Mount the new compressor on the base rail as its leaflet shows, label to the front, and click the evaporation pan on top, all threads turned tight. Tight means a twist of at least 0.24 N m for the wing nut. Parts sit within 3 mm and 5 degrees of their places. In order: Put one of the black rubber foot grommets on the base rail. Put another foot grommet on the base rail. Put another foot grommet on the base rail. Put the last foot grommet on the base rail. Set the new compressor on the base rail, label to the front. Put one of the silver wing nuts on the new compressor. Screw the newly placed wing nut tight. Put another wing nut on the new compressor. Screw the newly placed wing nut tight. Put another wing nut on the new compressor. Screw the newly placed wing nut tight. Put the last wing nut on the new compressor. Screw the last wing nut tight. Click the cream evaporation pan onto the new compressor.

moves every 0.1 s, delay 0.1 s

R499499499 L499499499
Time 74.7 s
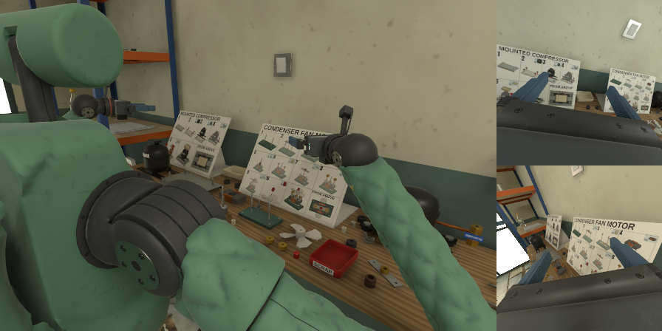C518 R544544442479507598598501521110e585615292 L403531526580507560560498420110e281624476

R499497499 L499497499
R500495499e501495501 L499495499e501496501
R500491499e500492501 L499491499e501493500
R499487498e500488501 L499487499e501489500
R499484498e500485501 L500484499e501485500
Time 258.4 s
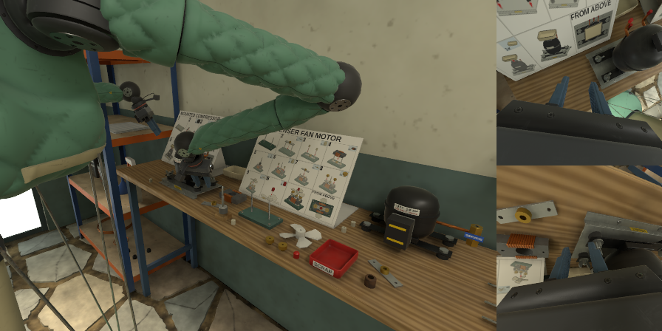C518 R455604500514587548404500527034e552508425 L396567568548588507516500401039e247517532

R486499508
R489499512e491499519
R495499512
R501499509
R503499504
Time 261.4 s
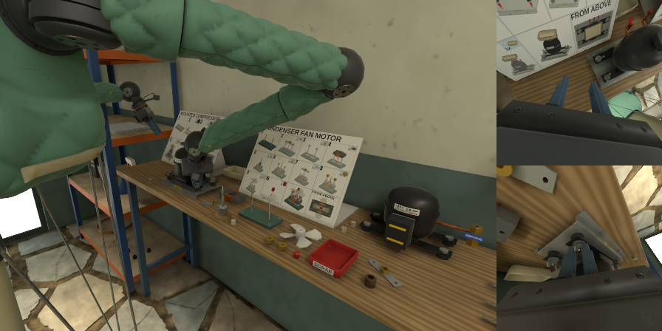C518 R448605506485587548404500471013e554499425 L395567569548588507516500401039e247517532

R501498499500513500500
R501498499500515500500
R501498499500515500500
R501498499501516500500
R501498499501516500500
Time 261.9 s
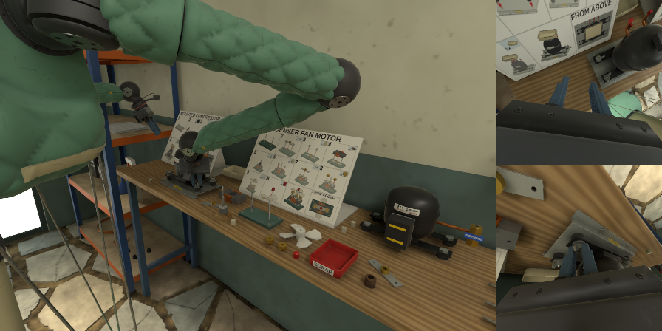C518 R449605507497587549400500495013e552508425 L395567569548588507516500401039e247517532

R501498499500515500500
R501498499500516500500
R501498499501516500500
R501498499501517499500
R501498499500517499500
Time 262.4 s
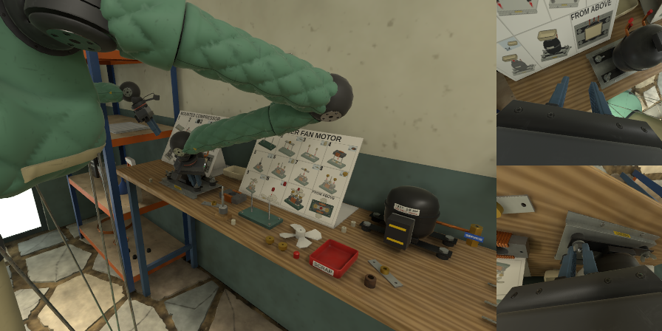C518 R449605507511587548403499523013e548516427 L395567569548588507516500401039e247517532

R501498499500516499500
R500498499500510500500
hold
R500498499501502499500
hold
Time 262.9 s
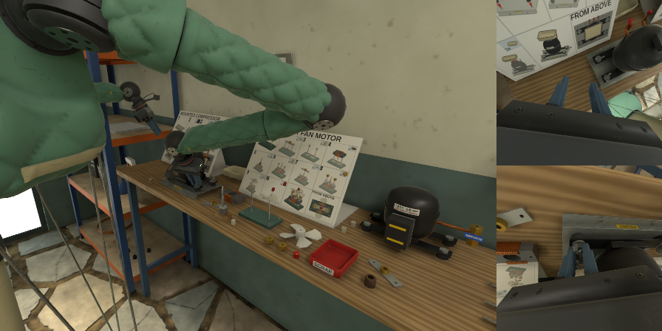C518 R449605507518587546408499539014e546520428 L396567569548588507516500401039e247517532

hold
R500499499500502499522
hold
hold
R500499498
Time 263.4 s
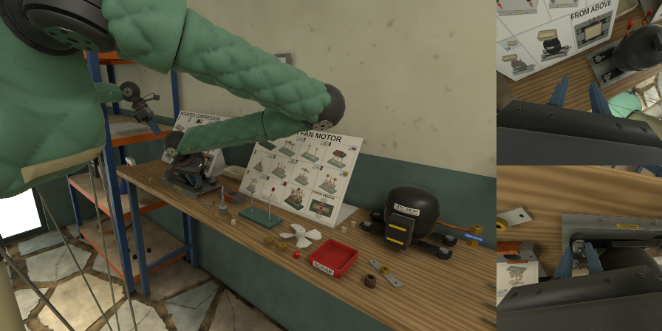C518 R449605507520587546408500540036e546520429 L395567569548588507516500401039e247517532

R501497498500501500500 L502498498
R502489498 L510495497
R504480497 L520492496501500500508
R509475494500502500500 L532490495500503502500
R515476491499504501500 L541490492500507503516
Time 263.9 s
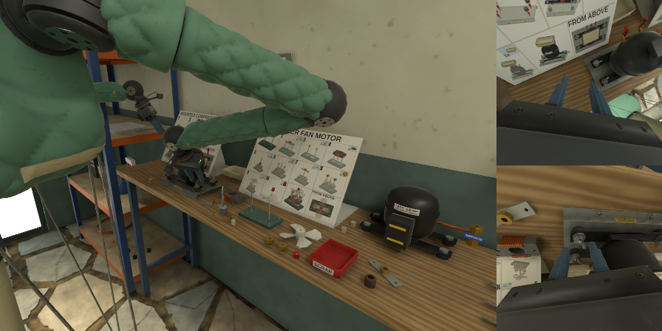C518 R451597506521587545409500542036e548516427 L404564568547588507514500401047e255521537

R517482489496509502500 L546490490500509504500e553514525
R517488489494515503500 L548491488500510504511
R516490490494517504500 L549492486500512504500
R514491490494517504500 L548495484500512505511
R513491489494517504500 L548497482501513505500
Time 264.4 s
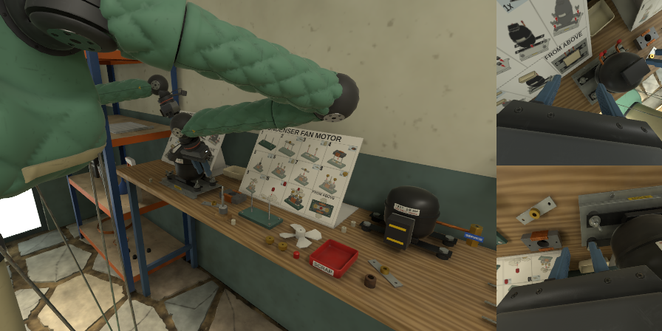C518 R460591500525592530423500563036e552513422 L430561561540592497494500400078e284528548

R513492489495517505500 L547498482501513505511
R513492490495518505500 L547499482501513505500
R512492491495517505500 L547500482502513505511
R510492491496517506500 L546505483502514505500
R510492491497517506500e505498488 L545510484502513505509
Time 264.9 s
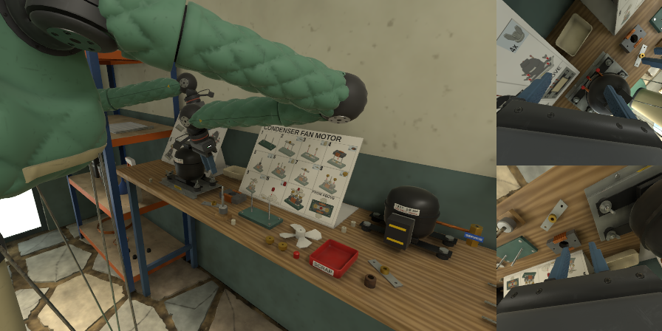C518 R466587496522597514448500585036e554513415 L456563552529595490468500405100e316529555

R510492492497517506500e505497488 L542518486502513505500
R509492493497517507500 L537525488502512504500
R508493492497516507500 L531533491502511503500
R508493493498516507503 L525538494503511503500
R508493493498517507500 L518540496503510503500
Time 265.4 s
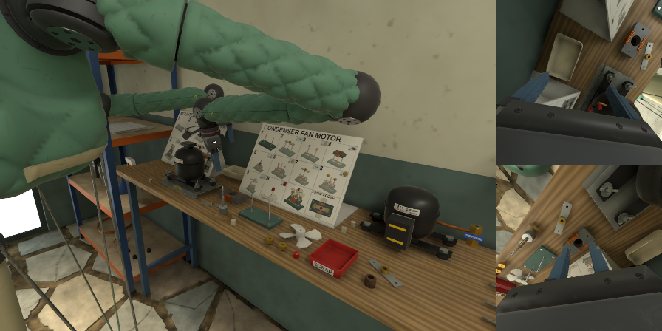C518 R472583492512599503478500597038e557512406 L477579547518598488447500415109e340532553

R507492493499517507500 L512538498502509503500
R507492494500517507500 L507530499502506502500
R507493494500517507500 L503519500501503500500
R508493494500517507500 L500509499
R508493494500517507500 L498501500500501500500
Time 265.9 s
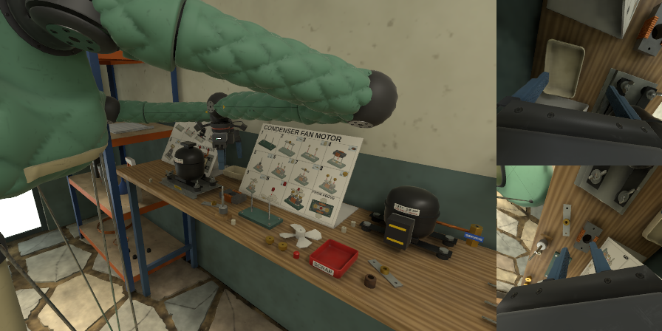C518 R477580488498600500511500599039e560512394 L481594546514598489439500421109e346536550

R508493494501517507500
R508493495502517507500
R508493495503517507500 L499499499
R509492495503517507500
R509492495503517506500e503493478
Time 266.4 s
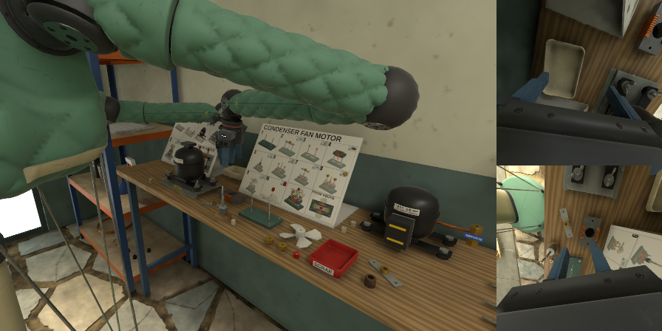C518 R483577485486599507542500591039e562510379 L481594546514598489438500421109e347536550

R509492496503517506500
R510492496504517506500
R510493496505516506500
R511492496505516505500
R511491496505517505500
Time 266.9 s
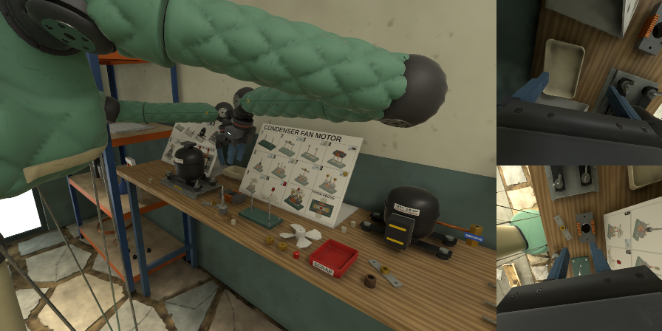C518 R489573483479596520569500573039e563506364 L481594546514598489438500421109e346536550

R512491496505517505500
R513491496506517505500
R514490496507517504500
R514491495506517503500
R513491496505515503500
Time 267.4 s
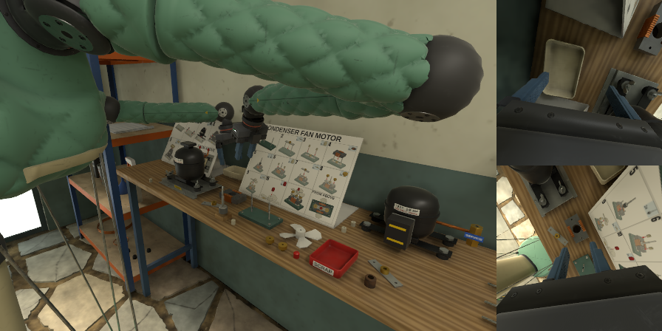C518 R497569481481591537589500546039e563500349 L481594546514598489438500421109e346536550

R511492497505512502500
R506495498503506501500
R501497499501502500500
hold
hold
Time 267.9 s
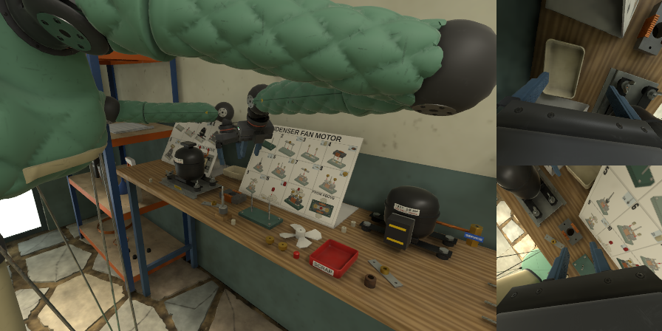C518 R501567480483589543593500536039e562498344 L481594546514598489438500421109e346536550

hold
hold
R498499500
R497498500
R497498500 L499498500
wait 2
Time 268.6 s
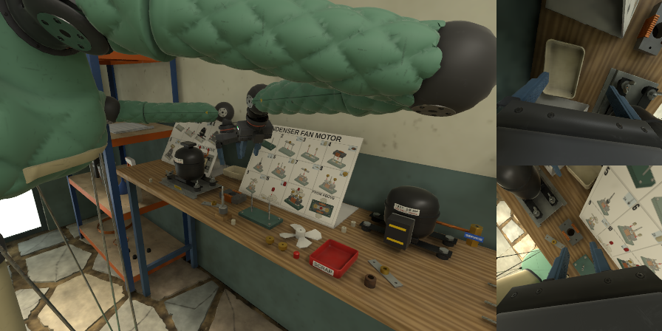C518 R500567481483589543593500536039e562498344 L481593546514598489438500421109e347536550

L501504503
L505509506
L507512507
L508513508
L507513508
L507513508
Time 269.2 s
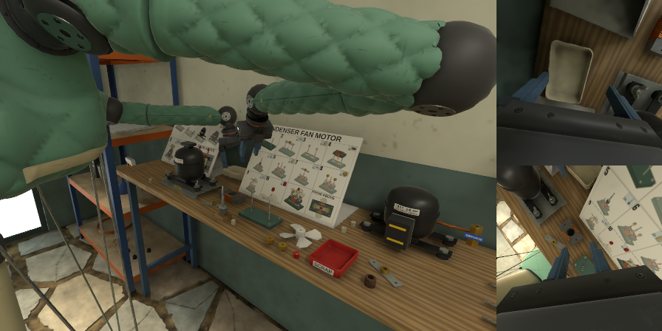C518 R500567481483589543593500536039e562498344 L485600550514598489438499421109e351538548

L505512507
L503512504
L502512502
L501512502
L500511501
